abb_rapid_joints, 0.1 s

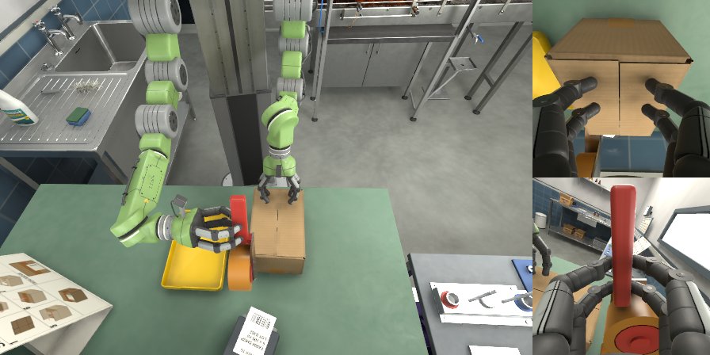R joints 8 29 37 21 125 -109 7, 664 -22 318, 14 99 0, 90 -12 42, 15, tips 18 -14 145, 18 17 146, -18 16 145, -18 -15 146. L joints -14 -21 58 85 43 -126 -42, 505 94 176, 34 -6 -94, 17 99 -1, 56, tips 18 36 147, 18 -37 147, -18 -35 147, -18 35 147. Torso joints 830. Base. Camera 939 44 897, -58 2 -82, 10 99 -5
T_ROB_R: MoveAbsJ [7.6,29.0,36.6,21.5,124.8,-108.9,7.0], vmax, fine, tool0;
T_ROB_R: g_MoveTo 14.9;
T_ROB_R: Set_thumb [18.4,-13.9,145.0];
T_ROB_R: Set_index [18.4,17.0,145.6];
T_ROB_R: Set_middle [-18.4,15.9,145.5];
T_ROB_R: Set_ring [-18.4,-15.1,145.7];
T_ROB_L: MoveAbsJ [-14.4,-21.1,57.6,84.7,42.9,-125.6,-41.7], vmax, fine, tool0;
T_ROB_L: g_MoveTo 56.4;
T_ROB_L: Set_thumb [18.4,35.9,146.8];
T_ROB_L: Set_index [18.4,-36.5,146.8];
T_ROB_L: Set_middle [-18.4,-35.4,146.8];
T_ROB_L: Set_ring [-18.4,35.5,146.8];
Set_torso [829.7];
Set_base [0.0,0.0,0.0];

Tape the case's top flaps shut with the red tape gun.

T_ROB_R: MoveAbsJ [2.9,32.6,32.6,20.5,122.2,-101.9,3.3], vmax, fine, tool0;
T_ROB_R: g_MoveTo 0.3;
T_ROB_R: Set_thumb [18.2,15.8,127.3];
T_ROB_R: Set_index [18.4,-27.0,116.6];
T_ROB_R: Set_middle [-18.4,-27.3,115.7];
T_ROB_R: Set_ring [-18.4,28.0,115.8];
T_ROB_L: MoveAbsJ [-14.7,-21.1,56.2,84.9,41.6,-124.1,-42.6], vmax, fine, tool0;
T_ROB_L: g_MoveTo 69.3;
T_ROB_L: Set_thumb [18.5,38.4,146.8];
T_ROB_L: Set_index [18.4,-46.6,147.6];
T_ROB_L: Set_middle [-18.4,-35.8,146.9];
T_ROB_L: Set_ring [-18.4,35.8,146.9];
Set_base [0.1,-0.1,0.0];
